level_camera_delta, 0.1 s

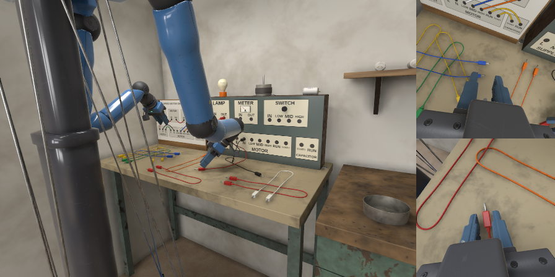R -37 338 1005, -67 74 -1, -1 0 100, 24. L -239 160 1183, 28 74 61, 91 0 -42, 26. Base. Camera 373, -1 22 98, 100 5 0

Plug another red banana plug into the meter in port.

R495514500500500500500 L500500500 B500500500
